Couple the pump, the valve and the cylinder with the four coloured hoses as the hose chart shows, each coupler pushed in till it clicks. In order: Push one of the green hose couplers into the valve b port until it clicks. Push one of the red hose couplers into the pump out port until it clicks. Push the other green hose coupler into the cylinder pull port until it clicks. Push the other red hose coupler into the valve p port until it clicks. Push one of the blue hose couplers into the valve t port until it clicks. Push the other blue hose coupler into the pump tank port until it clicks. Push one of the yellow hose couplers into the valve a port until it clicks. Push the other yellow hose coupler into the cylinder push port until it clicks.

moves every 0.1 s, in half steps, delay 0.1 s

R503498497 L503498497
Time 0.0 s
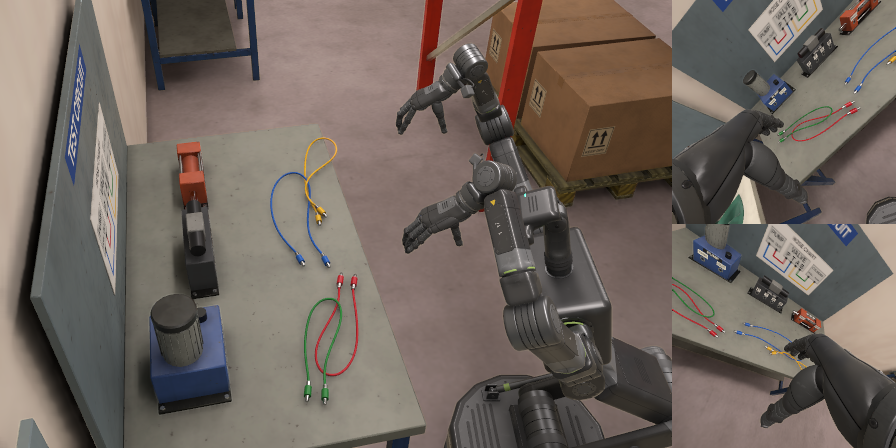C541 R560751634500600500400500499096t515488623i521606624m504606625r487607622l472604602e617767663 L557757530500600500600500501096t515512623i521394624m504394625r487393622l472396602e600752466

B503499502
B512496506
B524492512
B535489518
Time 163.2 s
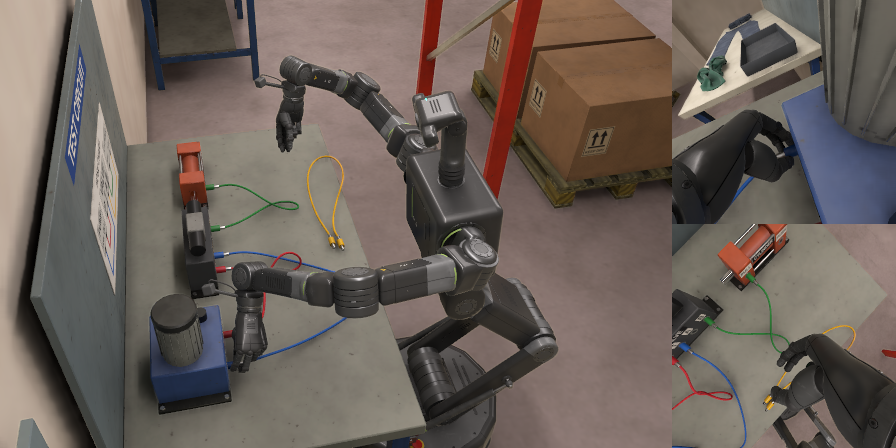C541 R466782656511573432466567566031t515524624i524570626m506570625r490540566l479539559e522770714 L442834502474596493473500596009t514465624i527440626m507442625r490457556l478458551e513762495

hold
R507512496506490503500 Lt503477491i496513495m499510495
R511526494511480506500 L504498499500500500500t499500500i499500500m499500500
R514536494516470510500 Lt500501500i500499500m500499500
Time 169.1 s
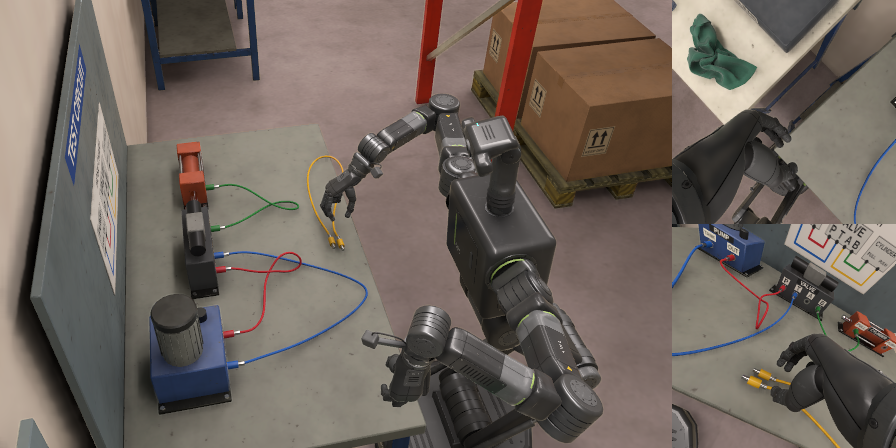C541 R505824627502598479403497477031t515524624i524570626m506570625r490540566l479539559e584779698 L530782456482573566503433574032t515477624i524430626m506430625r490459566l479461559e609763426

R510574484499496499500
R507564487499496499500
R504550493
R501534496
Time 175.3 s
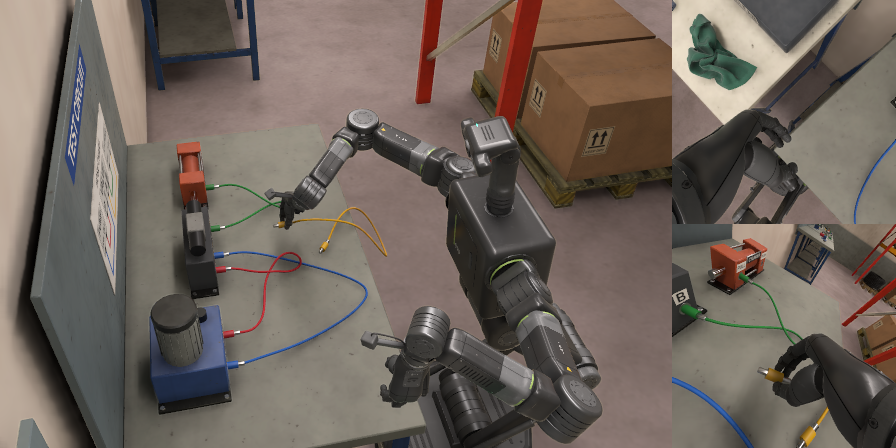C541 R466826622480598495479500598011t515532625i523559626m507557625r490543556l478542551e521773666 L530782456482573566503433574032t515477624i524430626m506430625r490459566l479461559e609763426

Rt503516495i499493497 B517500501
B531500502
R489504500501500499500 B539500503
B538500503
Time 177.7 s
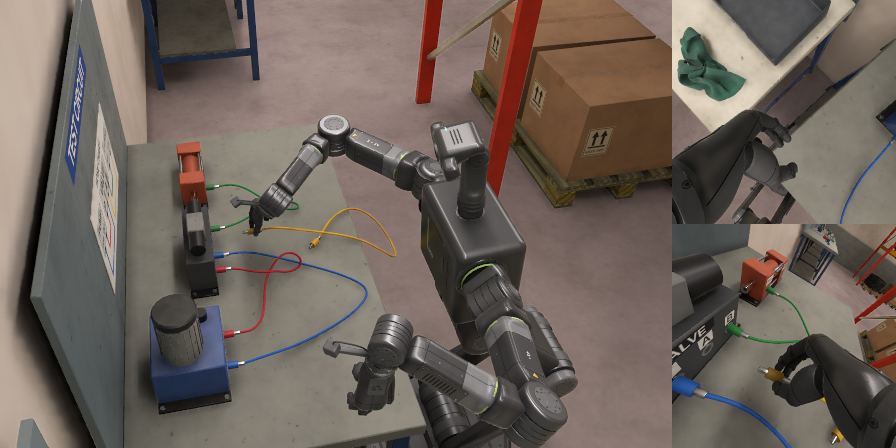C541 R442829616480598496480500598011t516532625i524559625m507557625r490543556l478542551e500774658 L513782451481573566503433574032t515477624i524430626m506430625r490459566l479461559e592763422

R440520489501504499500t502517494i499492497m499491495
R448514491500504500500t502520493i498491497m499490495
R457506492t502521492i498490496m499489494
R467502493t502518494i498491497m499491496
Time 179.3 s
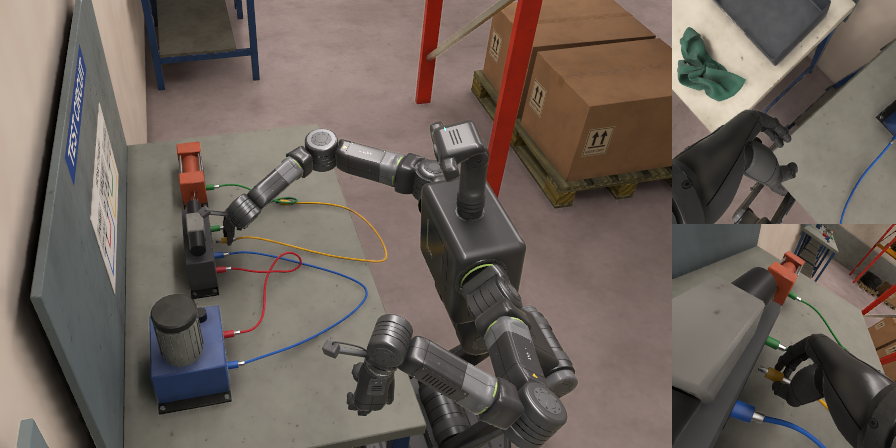C541 R424834612482598497483500599011t516532624i524559625m506556625r490543556l478542551e492777644 L512782451481573566503433574032t515477624i524430626m506430625r490459566l479461559e592763422

R494496497
R494498500
R492498500
R489498500
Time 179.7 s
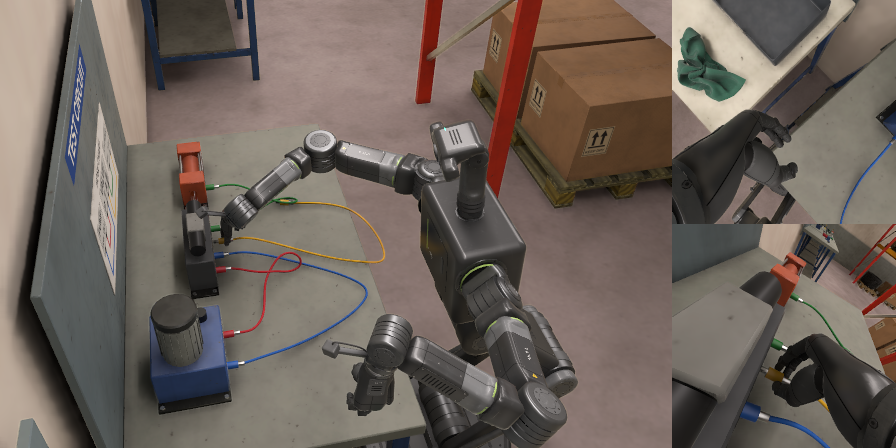C541 R422833611482598497483500599011t516532624i524559625m506556625r490543556l478542551e491777643 L512782451481573566503433574032t515477624i524430626m506430625r490459566l479461559e592763422

R490498499
R494498500
Rt501517494i499492497
Rt502519494i498491497m500491496
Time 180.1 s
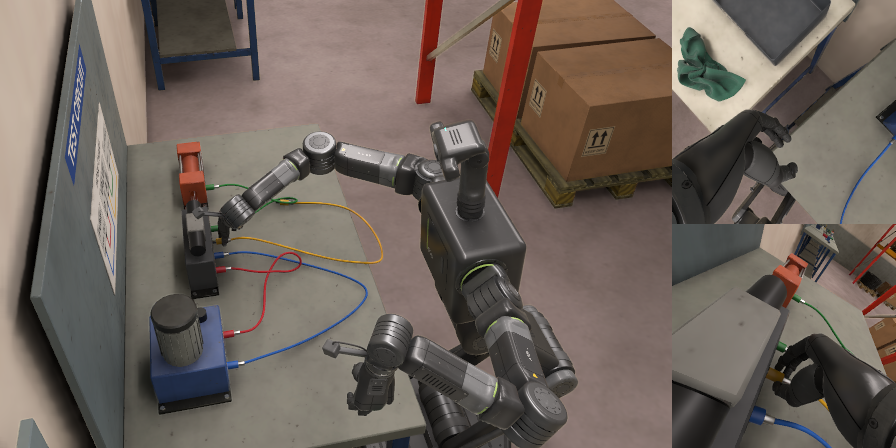C541 R420833611482598497483500599011t515532624i524559625m506557625r490543556l478542551e490777641 L512782451481573566503433574032t515477624i524430626m506430625r490459566l479461559e592763422

Rt502521492i498490496m500490495
Rt503526490i498488495m499488494
R494500503499492504500t505538481i497481491m498482489
R492502503499486510500t506541478i496479491m498480488
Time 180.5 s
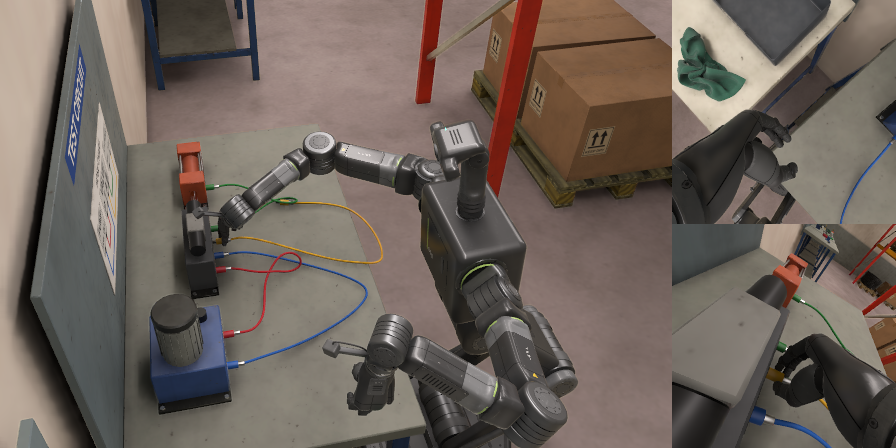C541 R420833611482598497483500599010t515532624i524559625m506557625r490543556l478542551e490777641 L512782451481573566503433574032t515477624i524430626m506430625r490459566l479461559e592763422

R486500497t506542478m499479488
R483500489499496504500
R480500483t507541478
R477502480499498501500i497478490
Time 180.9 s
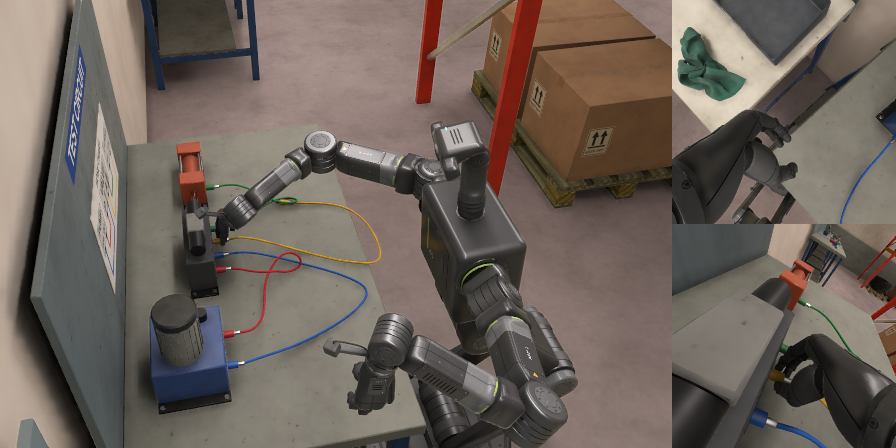C541 R419834611479598496477499597009t514533624i523559625m506557625r490543556l478542551e491777642 L513782451481573566503433574032t515477624i524430626m506430625r490459566l479461559e592763422

R474502480
R476506482
R479506482
hold
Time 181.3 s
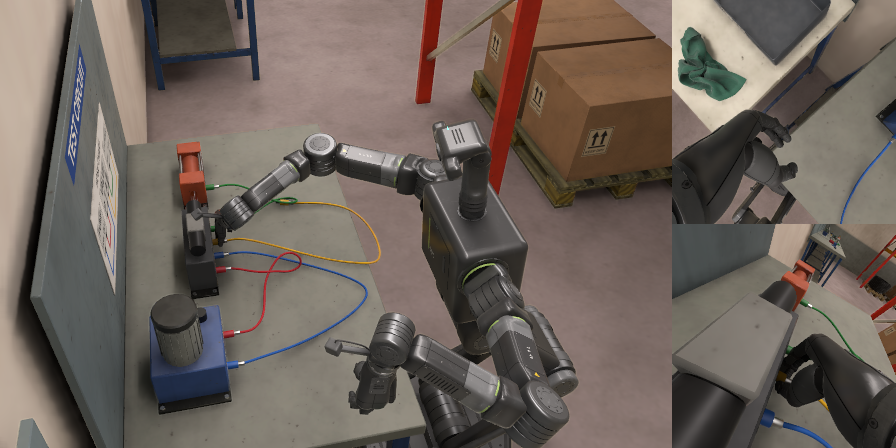C541 R417834610479598496478499598009t512534623i518560625m503557625r490543556l478542551e490778639 L513782451481573566503433574032t515477624i524430626m506430625r490459566l479461559e592763422

R484504487496496504500
R490504493
R494502497497498506500
R500502500497498506500
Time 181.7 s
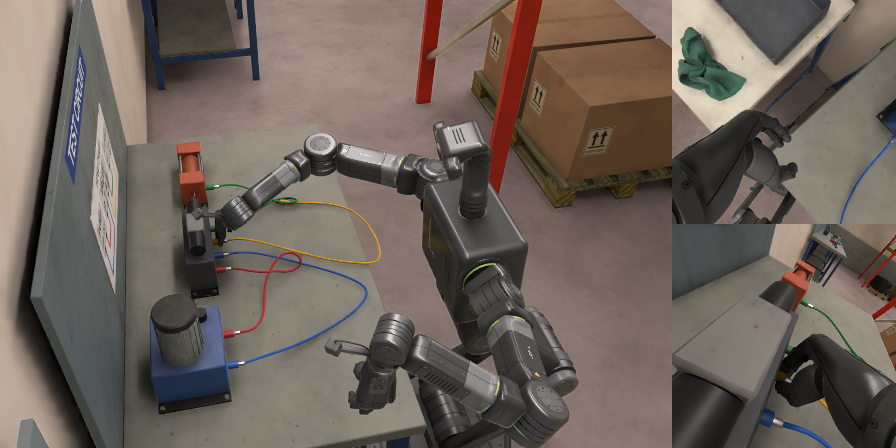C541 R417834610478597495477500597009t512534623i517560625m503557625r490543556l478542551e490778640 L513782451481573566503433574032t515477624i524430626m506430625r490459566l479461559e592763422

R503500503497498506500
R506500506497498506500
R504500507
hold
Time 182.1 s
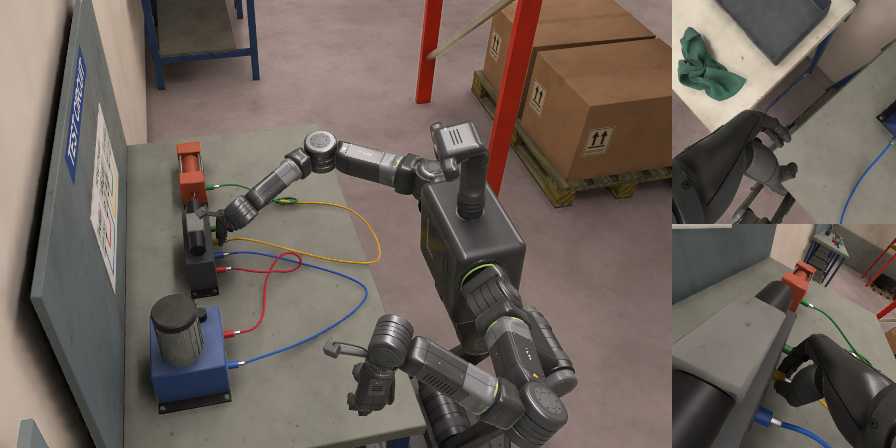C541 R417834610474596494476500597009t514534624i517560625m504557625r490543556l478542551e491777643 L513782451481573566502433574032t515477624i524430626m506430625r490459566l479461559e592763422

Rt506541477m500480488
hold
Rt504532486i503482493m500485492
Rt501512496i501494498m499494497
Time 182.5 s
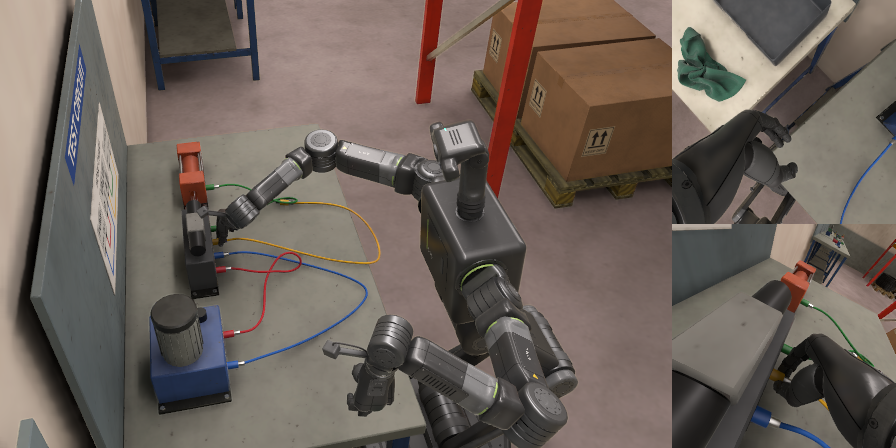C541 R418834611474596493476500597009t515533624i518559625m506556625r490543556l478542551e492777644 L512782451481573566502433574032t515477624i524430626m506430625r490459566l479461559e592763422

Rt499500500i499501500m499500500
Rt499499500i497502500m500501500
Rt500499500i498502500m499502500
Rt500499499i499503500m499503500
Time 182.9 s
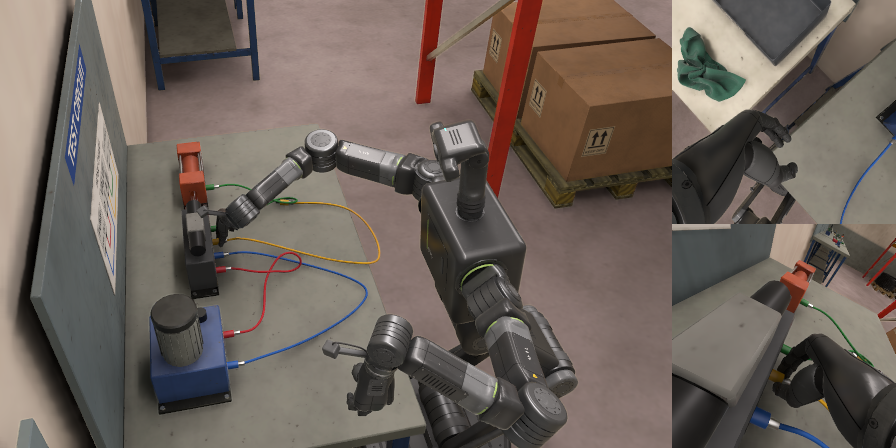C541 R418834611474596493476500597013t514530624i518561625m505557626r490543556l478542551e492777644 L512782451481573566503433574032t515477624i524430626m506430625r490459566l479461559e592763422

Rt500496499i500506500m500508500r500499502l500499501
R501498501t500493500i502509500m501511500r500498504l501498503
Rt500493500i504507500r500499503l501498505
Rt501497501i503503500m502505500r500499506
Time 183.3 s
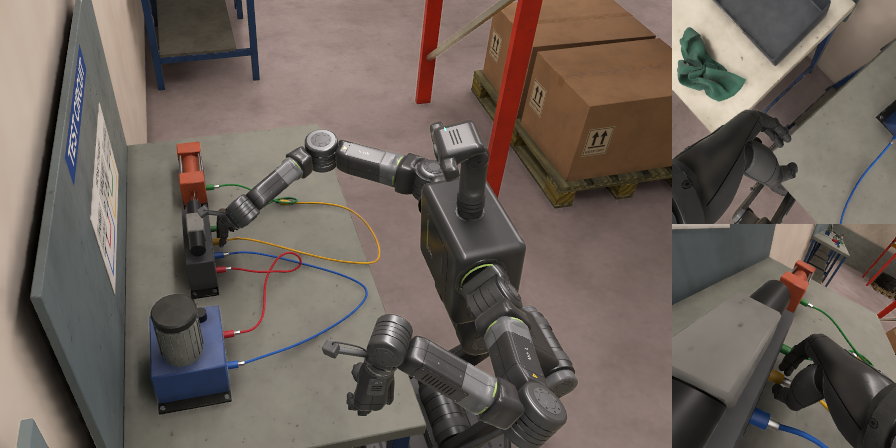C541 R418834611474596494477500597024t514526624i518566625m504564625r490542558l478541552e492777645 L512782451481573566503433574032t515477624i524430626m506430625r490459566l479461559e592763422

Ri503500500
Ri503500500m501501500r500499505l500500502
Rt500501500
Rl500500502
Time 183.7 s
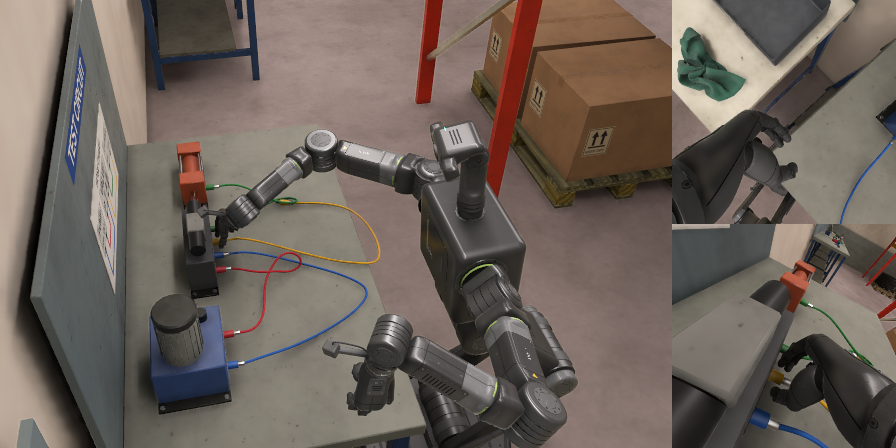C541 R418834611474596494476500597031t515523625i522570625m506569625r490541564l479539556e492777645 L512782451481573566503433574032t515477624i524430626m506430625r490459566l479461559e592763422

R503494503r500500501l500500502
R511480503
R523462503
R540448497
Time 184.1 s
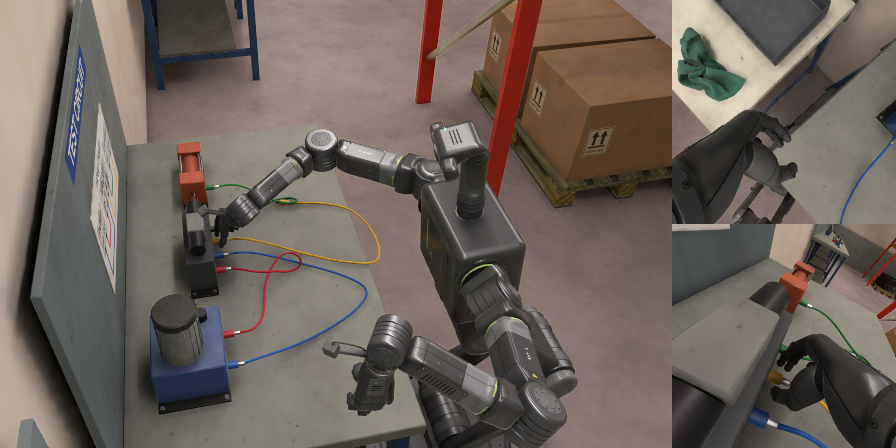C541 R418833611474596494476500597031t515524625i524570625m506570625r490540565l479539559e492777645 L512782451481573566503433574032t515477624i524430626m506430625r490459566l479461559e592763422

R556446488501502499500
R575456472
R587470460501504499500e506462503
R590486451501504499500e500448486
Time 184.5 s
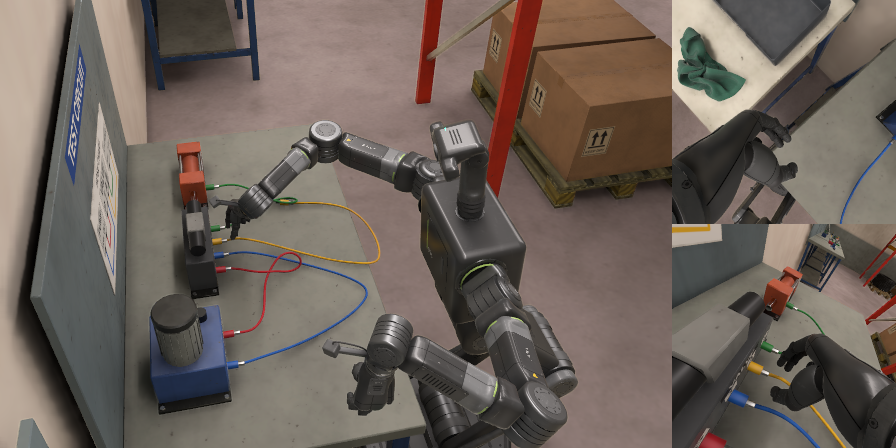C541 R430822608474596494477500597031t515524625i524570625m506570625r490540566l478539559e494772649 L512782451481573566503433574032t515477624i524430626m506430625r490459566l479461559e592763422

R593494445501504496500e497440475
R593500445501504496500e495440462 Le500502500
R591500444501506496500e495436453
R590502445501506496500e497434443
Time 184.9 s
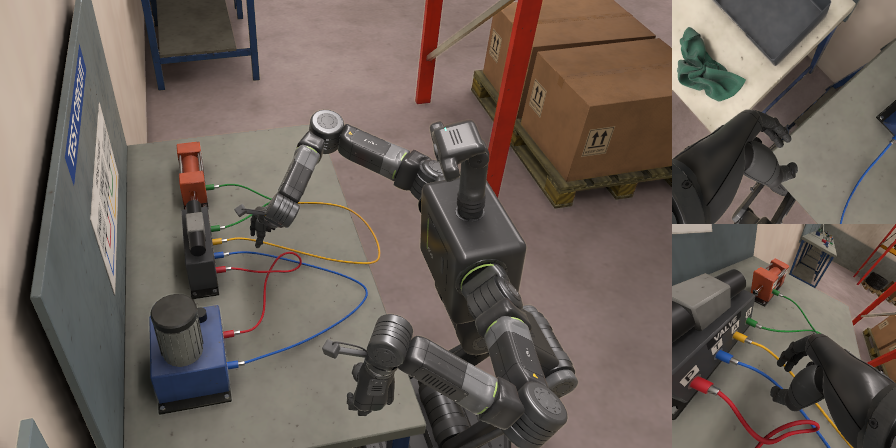C541 R449821597475597496480499598031t515524625i524570625m506570625r490540566l478539559e494760645 L512782451481573566503433574032t515477624i524430626m506430625r490459566l479461559e592763422

R593502445501504496500e499434438
R593502445501504496500e501440428
R593500445501506496500e501450425
R590500448e501466425
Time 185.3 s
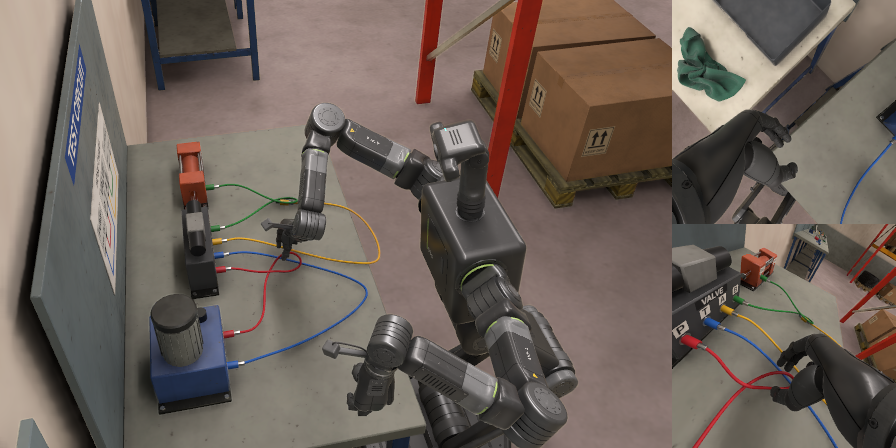C541 R468821585476597498483498598031t515524625i524570625m506570625r490540566l478539559e494747632 L512782451481573566503433574032t515477624i524430626m506430625r490459566l479461559e592763422

R586502450501504496500e506464419
R576502454e508470426
R566500461500502497500
R553500471
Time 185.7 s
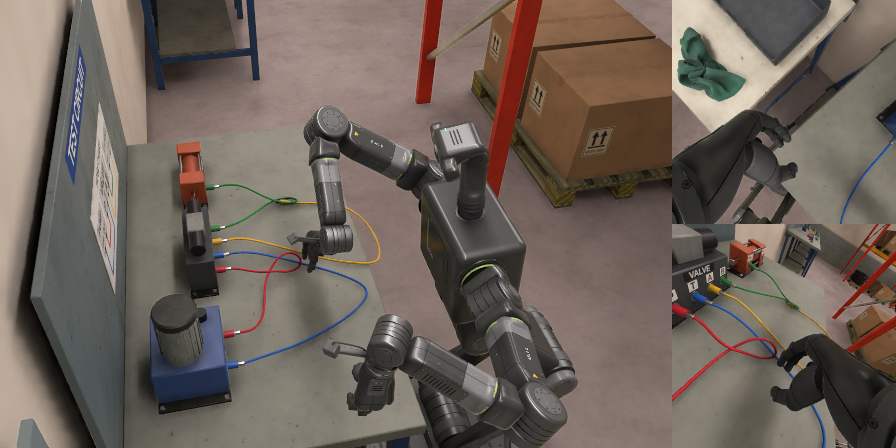C541 R486821575478598500486497599031t515524625i524570625m506570625r490540566l478539559e495739616 L512782451481573566503433574032t515477624i524430626m506430625r490459566l479461559e592763422

R537500480499502499500
R520500488
hold
hold
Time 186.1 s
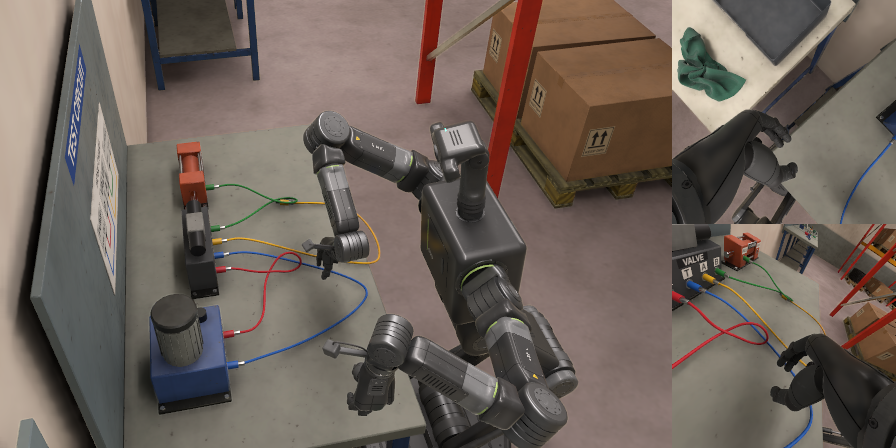C541 R494821570478598500487497599031t515524625i524570625m506570625r490540566l478539559e495739609 L513782451481573566503433574032t515477624i524430626m506430625r490459566l479461559e592763422

hold
B500498500
B499491500
B498481500
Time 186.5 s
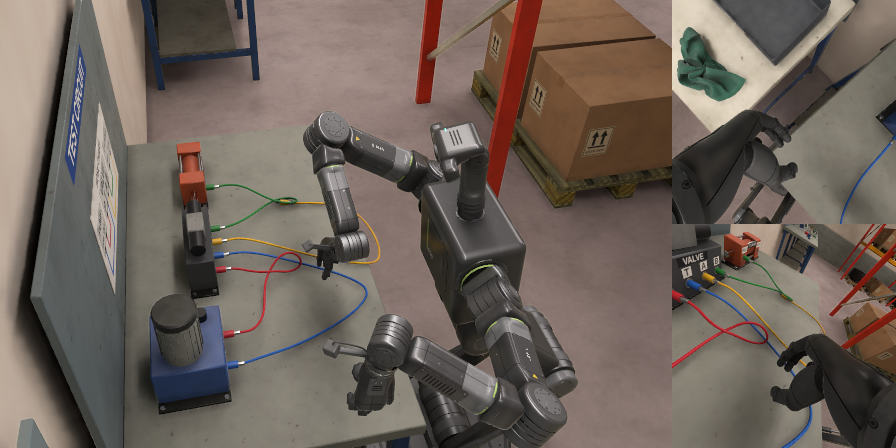C541 R494821570479598500487497599031t515524625i524570625m506570625r490540566l478539559e495739609 L512782451481572566503433574032t515477624i524430626m506430625r490459566l479461559e592763423

B496471500
B495462500
B494454500
B494447500
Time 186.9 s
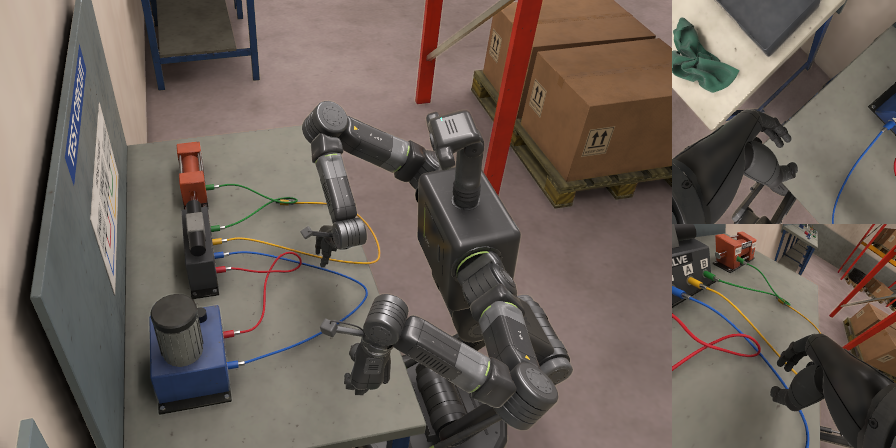C541 R493822584479598500487497599031t515524625i524570625m506570625r490540566l478539559e494739622 L511782465481573566503433574032t515477624i524430626m506430625r490459566l479461559e590763434

B493441500
B492437500
B492435500
B492434499
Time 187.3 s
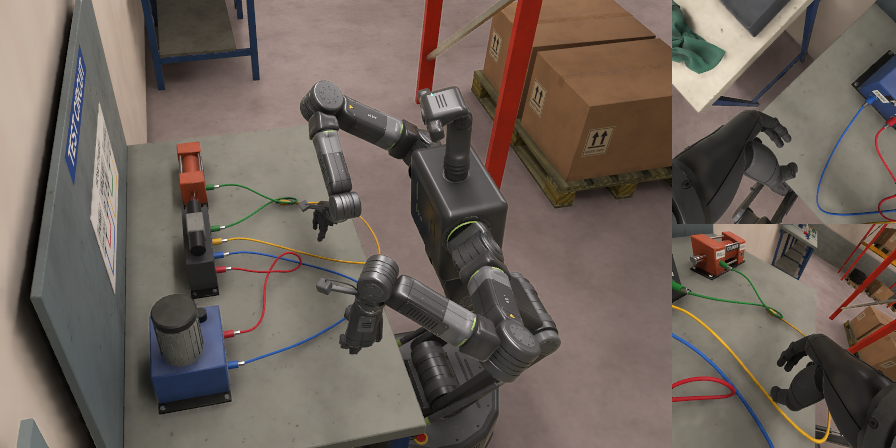C541 R490822611479598500487497599031t515524625i524570625m506570625r490540566l478539559e492739647 L508782492481573566503433574032t515477624i524430626m506430625r490459566l479461559e588763460

B491433499
B491435500
B492438500
B493443500
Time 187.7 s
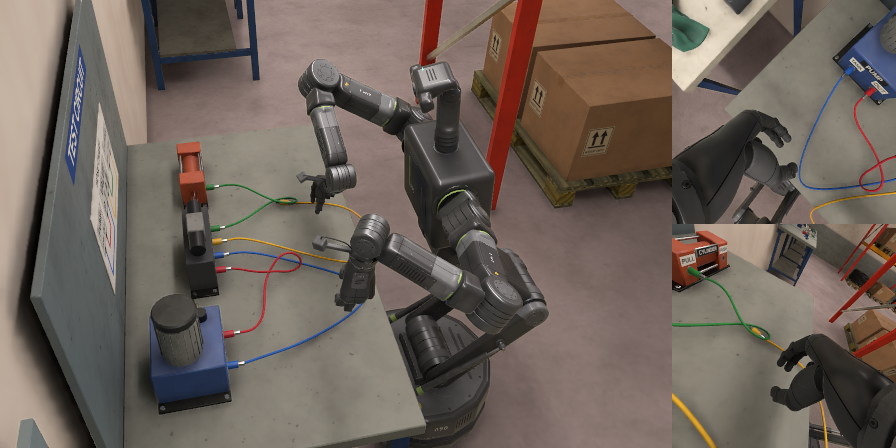C541 R488822640479598500487497599031t515524625i524570625m506570625r490540566l478539559e489739676 L506782521481573566503433574032t515477624i524430626m506430625r490459566l479461559e585763489

B494448500
B495455500
B496464500
B496473500
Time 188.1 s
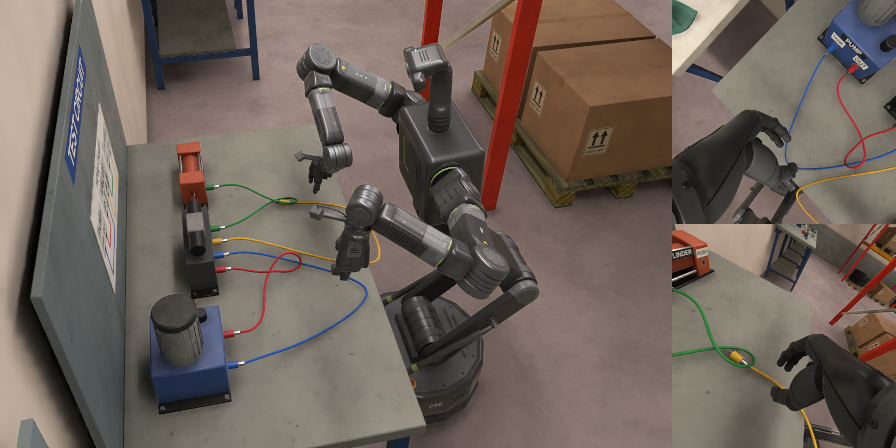C541 R485822662479598500487497599031t515524625i524570625m506570625r490540566l478539559e487739699 L503782544481573566503433574032t515477624i524430626m506430625r490459566l479461559e583763512

R503498497 B497482500
R503498497 B499492500
hold
hold
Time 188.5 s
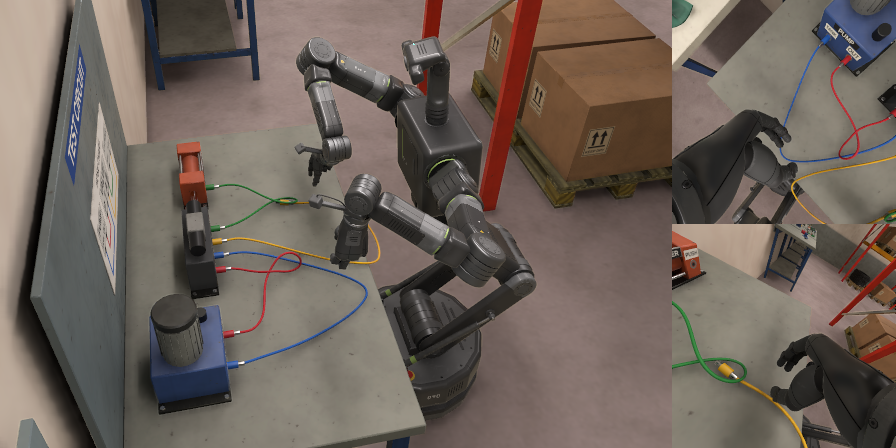C541 R485822669479598500487498599031t515524625i524570625m506570625r490540566l478539559e486739708 L503782550481573566503433574032t515477624i524430626m506430625r490459566l479461559e582763521

hold
hold
hold
hold
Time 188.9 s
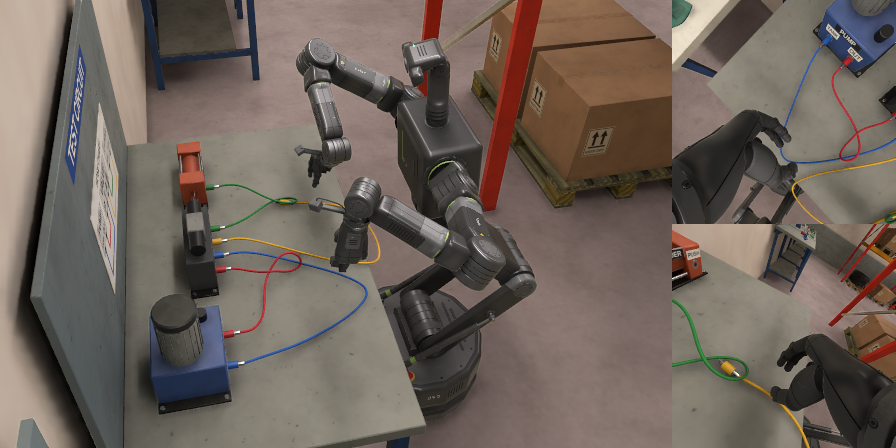C541 R485822668479598500487497599031t515524625i524570625m506570625r490540566l478539559e486739708 L503782549481573566503433574032t515477624i524430626m506430625r490459566l479461559e582763521

hold
hold
R496516499500502500500t500502500i500498500m500498500 L501498501
R490536499500504500500t500504499
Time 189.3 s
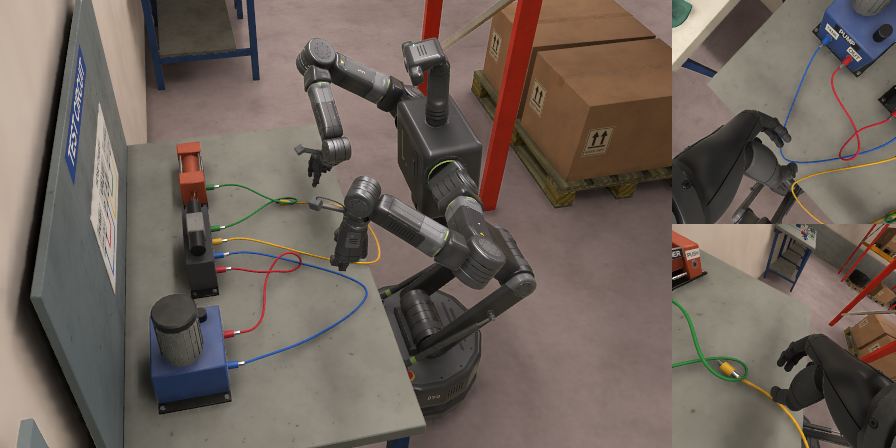C541 R485822668479598500487497599031t515524625i524570625m506570625r490540566l478539559e486739708 L503782549481573566503433574032t515477624i524430626m506430625r490459566l479461559e582763521

R484558499500506500500t501513497i499494499m500494498r500500499l500500499
R483568497500506500500t500502500i500499500m500499500r500500501l500500501
R486568497500504500500t501509498i500495499m500495498r500500499l501500499
R489560497t499495502i501501501m500501501r500500501l501500501
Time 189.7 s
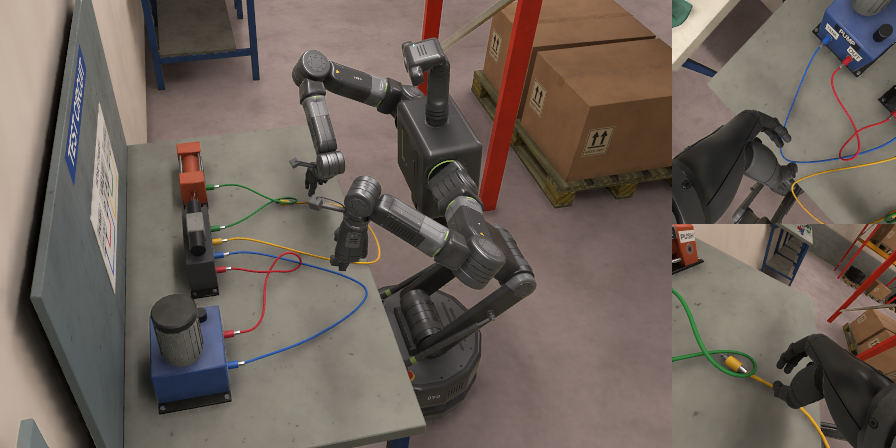C541 R482835667479598501491497600020t515531623i523566625m506566625r490540566l478539559e483747704 L503782549481573566503433574032t515477624i524430626m506430625r490459566l479461559e582763521

R493544501499502501500
R496530501
R499514501t500498500
hold
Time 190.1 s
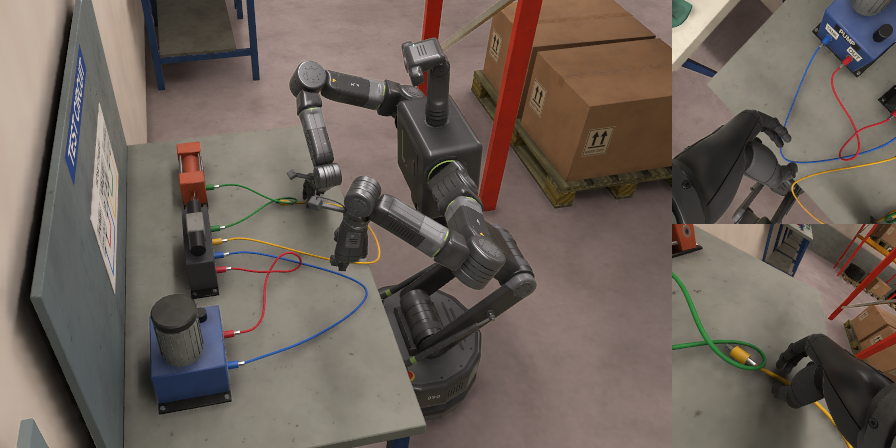C541 R480843667479598501492497600023t515528625i524566626m506566625r490540566l479539559e480754701 L503782549481573566503433574032t515477624i524430626m506430625r490459566l479461559e582763521

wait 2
Rt500503500i500495499m500498500
Rt500505500i500493499m500496500
hold
Rt500504500i500495500m500496500
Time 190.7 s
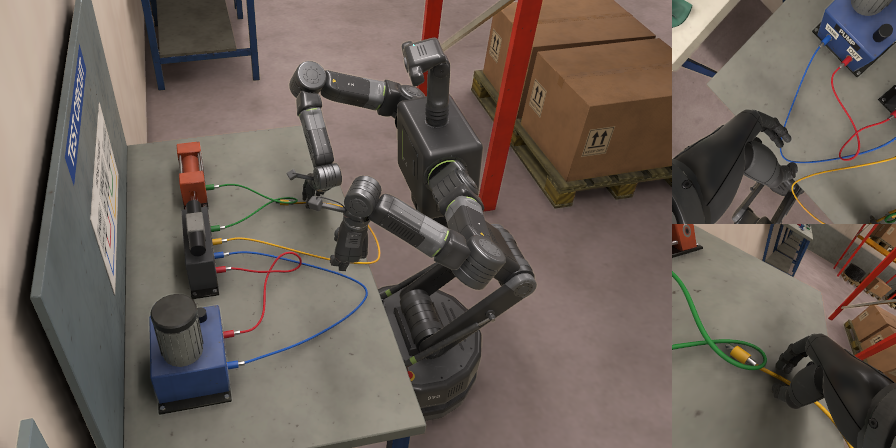C541 R480844667479598501492497600021t515529624i524564625m506566625r490540566l479539559e480754701 L503782549481573566503433574032t515477624i524430626m506430625r490459566l479461559e582763521

Rt500504500i500496500m500496500
Rt500504500i500496500
Rt500504500i500495500m500496501
Rt500504500i500496500m500496501
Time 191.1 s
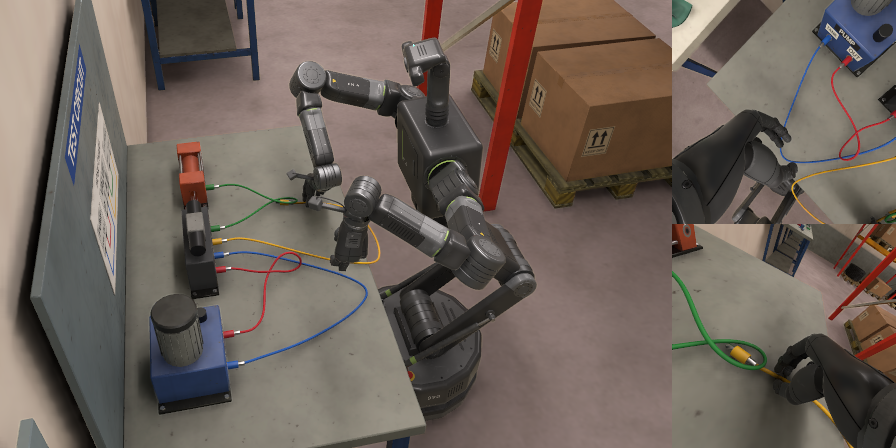C541 R480844667479598501492497600009t515535624i524557625m506560625r490540566l479539559e480754701 L503782549481573566503433574032t515477624i524430626m506430625r490459566l479461559e582763521

Rt500504500i500495500m500496501
Rt500505500i499495500m500495500
Rt500506499i499494499m500495500
Rt499508500i499493499m500495500
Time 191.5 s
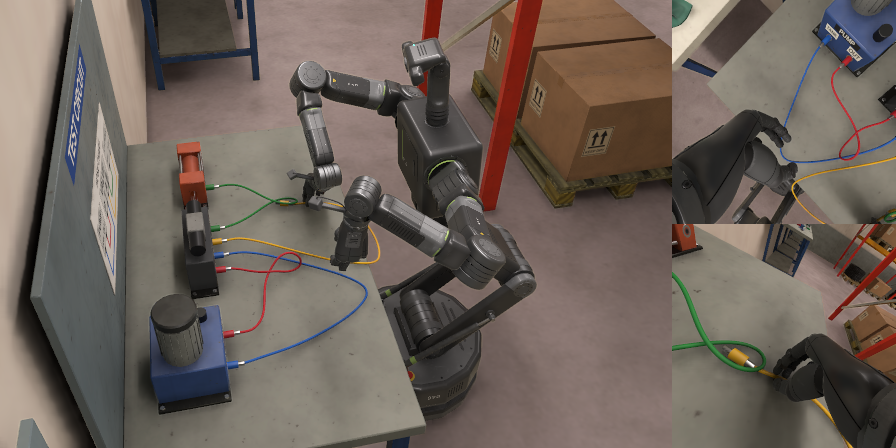C541 R480843667479598501492497600003t516536625i524553626m506556625r490540566l479539559e480754701 L503782549481573566503433574032t515477624i524430626m506430625r490459566l479461559e582763521

Rt499505499m500494500
Ri499497499m500493499
Rm500493499
Rt500510497i499497499m499497498
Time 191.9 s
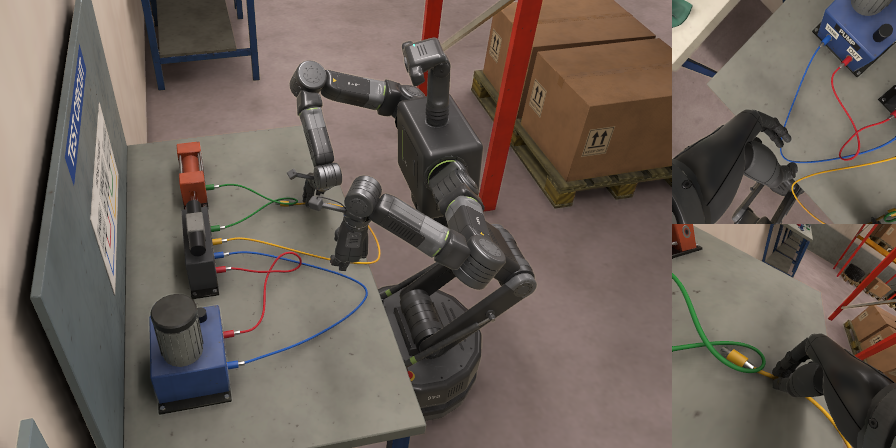C541 R480843667479598501492497600001t515535626i525551626m507553626r490540566l479539559e480754701 L503782549481573566503433574032t515477624i524430626m506430625r490459566l479461559e582763521

Rt501519494i498493497m499495496r500500498l500500498
Rt502526491i497490496m499491495r500500497
Rt502528489i496489495m499489494l500500497
Rr500500497
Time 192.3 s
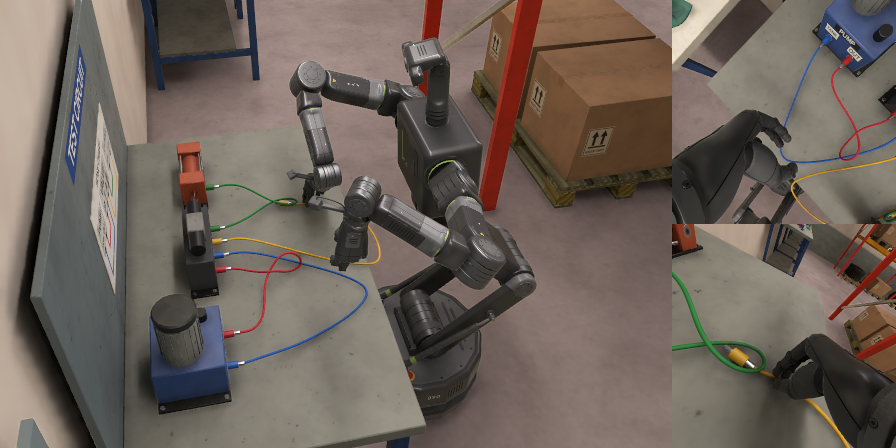C541 R480843667479598501492497600001t515536626i525551626m507553626r491540565l479539558e480754701 L503782549481573566503433574032t515477624i524430626m506430625r490459566l479461559e582763521

Rr500500497l501500498
Rl501501498
Rr499500497l500501498
Rl500500498
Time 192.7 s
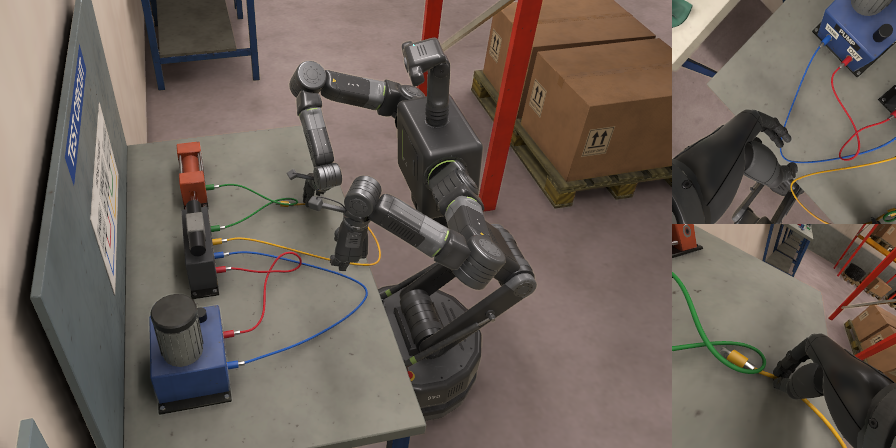C541 R480843667479598501492497600000t515537626i523552626m507553625r491540561l479540555e480754701 L503782549481573566503433574032t515477624i524430626m506430625r490459566l479461559e582763521

Rr500500497l500500498
Rr500501497l500500498
Rl500501498
hold
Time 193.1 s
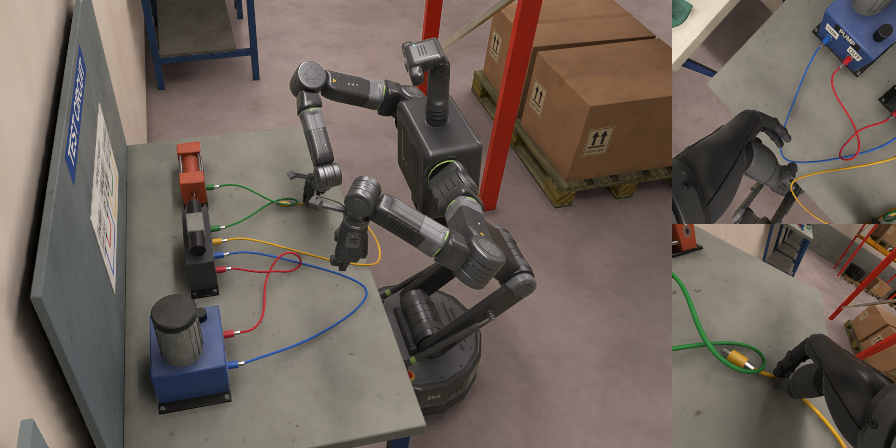C541 R480843667479598501492497600000t515537626i523552626m507553625r490540558l479540553e480754701 L503782549481573566503433574032t515477624i524430626m506430625r490459566l479461559e582763521

R503500503r500501499l500501499
R516500504l500501499
R533500507r500501499
R551500511r499501499
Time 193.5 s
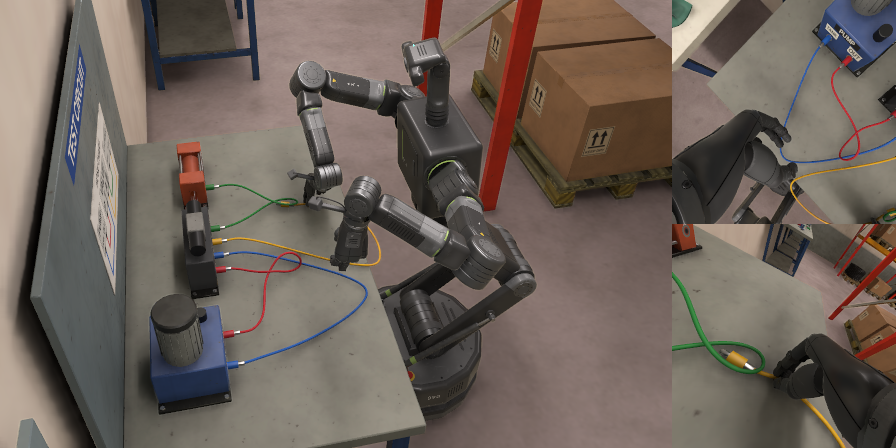C541 R481843667478598501492497600000t515537626i523551626m507553625r490542557l478541551e480754701 L503782549481573566503433574032t515477624i524430626m506430625r490459566l479461559e582763521

R564500515e503496486
R564500526r500501500e503494491
R554500539e500498506
R523500556e489516548
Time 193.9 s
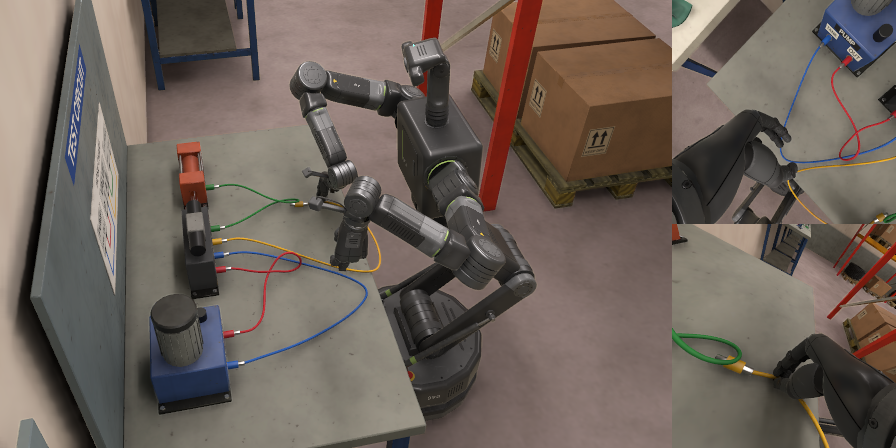C541 R492843670478598501492497600000t515537626i523551626m507553625r490542556l478542551e481753699 L503782549481573566503433574032t515477624i524430626m506430625r490459566l479461559e582763521

R491500569500502497500e489516579
R471500575500506497500e498504588
R464500571500510500500
R457500564501512501500
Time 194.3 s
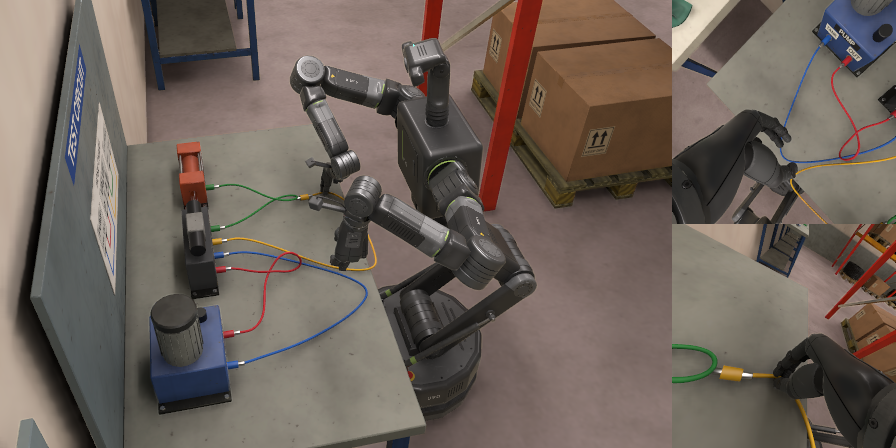C541 R493843683479598501494498600000t515537626i523551626m507553625r490543556l478542551e479755713 L503782550481573566503433574032t515477624i524430626m506430625r490459566l479461559e582763521

R448500558501512501500
R444500551500512500500
R441500549500512500500
R447500543501510501500
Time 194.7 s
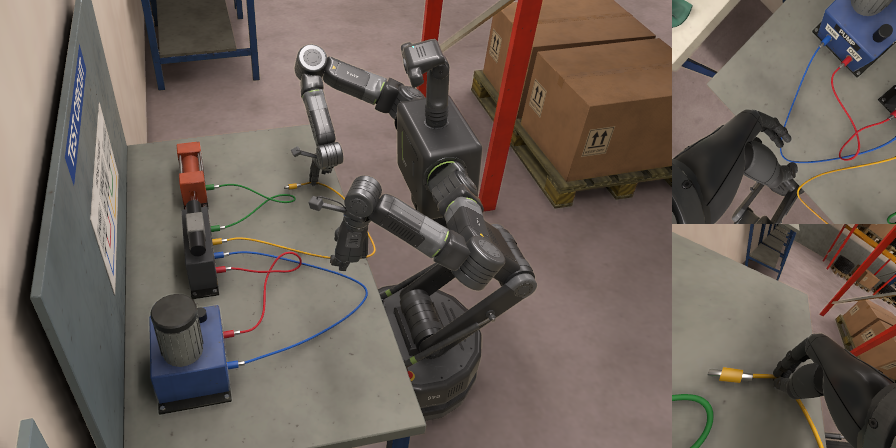C541 R482843695480598503503498600000t515537626i523551625m507553625r490543556l478542551e482754729 L503782549481573566503433574032t515477624i524430626m506430625r490459566l479461559e582764521

R452500537501508501500
R462500527500506500500
R472500520
R486500511
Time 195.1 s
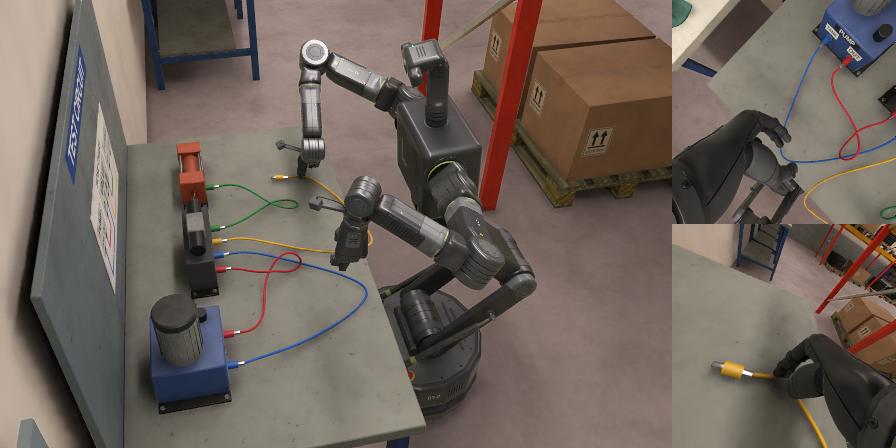C541 R472843703480598504509497600000t515537626i523551625m507553625r490543556l478542551e484754737 L503782549481573566503433574032t515477624i524430626m506430625r490459566l479461559e582764521

hold
hold
Rt502526490i498489496m499490495
Rt502517493i499496498m499496497r500499502l500499501
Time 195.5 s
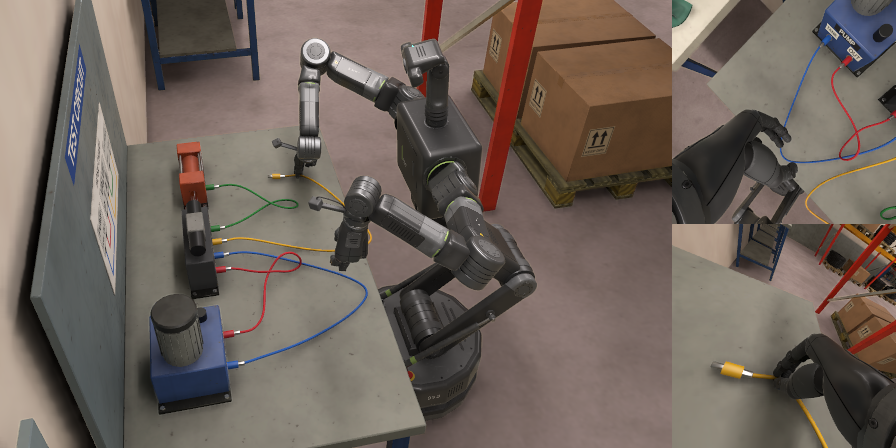C541 R470843704480598504509497600000t515537626i523551625m507553625r490543556l478542551e485755738 L503782549481573566503433574032t515477624i524430626m506430625r490459566l479461559e582764521

Rt500500498i501510501m500508500r500497504l501499503
Rt500488499i500514500m500516500r500498508l501497506
Rt500485499i501521500m500517500r500499507l501498507
Ri500514499m499513500
